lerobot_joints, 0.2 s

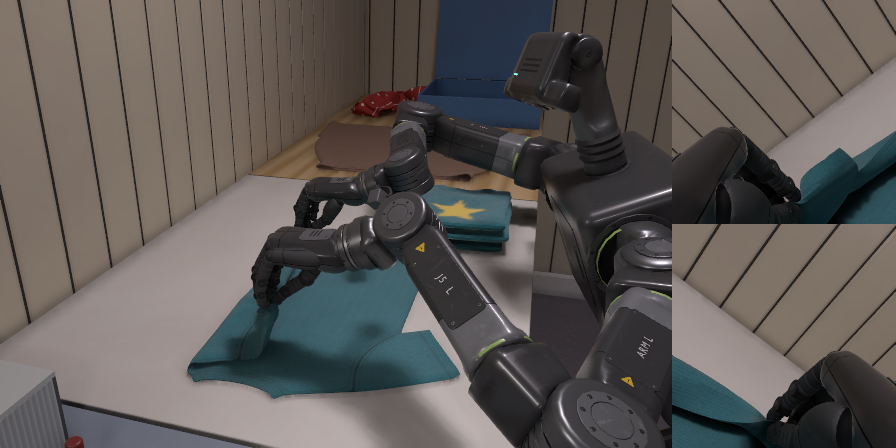R joints 122 31 -92 122 -146 100 -83, 606 -93 37, 47 -10 -88, 86 -18 48, 0, tips 16 42 125, 22 55 127, 3 49 126, -12 47 122, -28 49 110. L joints 103 64 -63 127 47 -65 55, 601 210 75, 48 -10 -87, -85 18 -49, 0, tips 14 -38 125, 22 -51 126, 4 -48 125, -12 -47 122, -28 -49 110. Torso joints 69. Base. Camera 437 944 479, 10 -92 -38, -99 -10 -1
{"right_j1.pos": 121.9, "right_j2.pos": 30.9, "right_j3.pos": -92.4, "right_j4.pos": 121.7, "right_j5.pos": -146.1, "right_j6.pos": 100.0, "right_j7.pos": -82.8, "right_grip.pos": 0, "right_thumb_x.pos": 15.7, "right_thumb_y.pos": 41.8, "right_thumb_z.pos": 124.7, "right_index_x.pos": 22.1, "right_index_y.pos": 54.7, "right_index_z.pos": 126.7, "right_middle_x.pos": 2.7, "right_middle_y.pos": 49.1, "right_middle_z.pos": 125.9, "right_ring_x.pos": -12.5, "right_ring_y.pos": 47.3, "right_ring_z.pos": 122.0, "right_little_x.pos": -27.7, "right_little_y.pos": 49.0, "right_little_z.pos": 109.6, "left_j1.pos": 103.3, "left_j2.pos": 64.2, "left_j3.pos": -63.0, "left_j4.pos": 126.9, "left_j5.pos": 47.0, "left_j6.pos": -64.9, "left_j7.pos": 54.9, "left_grip.pos": 0, "left_thumb_x.pos": 14.5, "left_thumb_y.pos": -38.4, "left_thumb_z.pos": 124.8, "left_index_x.pos": 21.6, "left_index_y.pos": -51.0, "left_index_z.pos": 125.9, "left_middle_x.pos": 4.2, "left_middle_y.pos": -48.3, "left_middle_z.pos": 125.4, "left_ring_x.pos": -12.5, "left_ring_y.pos": -46.5, "left_ring_z.pos": 122.0, "left_little_x.pos": -28.0, "left_little_y.pos": -49.0, "left_little_z.pos": 109.6, "t1.pos": 69.4, "forward.pos": 0.0, "left.pos": 0.0, "turn_left.pos": 0.0}

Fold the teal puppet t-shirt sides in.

{"right_j1.pos": 123.5, "right_j2.pos": 30.4, "right_j3.pos": -96.2, "right_j4.pos": 123.1, "right_j5.pos": -148.5, "right_j6.pos": 100.2, "right_j7.pos": -79.5, "right_grip.pos": 0, "right_thumb_x.pos": 22.0, "right_thumb_y.pos": 86.3, "right_thumb_z.pos": 95.5, "right_index_x.pos": 18.8, "right_index_y.pos": 26.9, "right_index_z.pos": 112.1, "right_middle_x.pos": 5.5, "right_middle_y.pos": 35.5, "right_middle_z.pos": 117.4, "right_ring_x.pos": -12.5, "right_ring_y.pos": 47.2, "right_ring_z.pos": 122.0, "right_little_x.pos": -27.6, "right_little_y.pos": 48.9, "right_little_z.pos": 109.6, "left_j1.pos": 99.4, "left_j2.pos": 67.1, "left_j3.pos": -63.6, "left_j4.pos": 130.7, "left_j5.pos": 40.9, "left_j6.pos": -61.9, "left_j7.pos": 58.5, "left_grip.pos": 0, "left_thumb_x.pos": 21.5, "left_thumb_y.pos": -84.2, "left_thumb_z.pos": 96.4, "left_index_x.pos": 17.8, "left_index_y.pos": -23.1, "left_index_z.pos": 110.5, "left_middle_x.pos": 5.2, "left_middle_y.pos": -34.9, "left_middle_z.pos": 117.4, "left_ring_x.pos": -12.5, "left_ring_y.pos": -46.5, "left_ring_z.pos": 122.0, "left_little_x.pos": -28.0, "left_little_y.pos": -49.0, "left_little_z.pos": 109.6, "t1.pos": 68.8, "forward.pos": 0.0, "left.pos": 0.0, "turn_left.pos": 0.0}
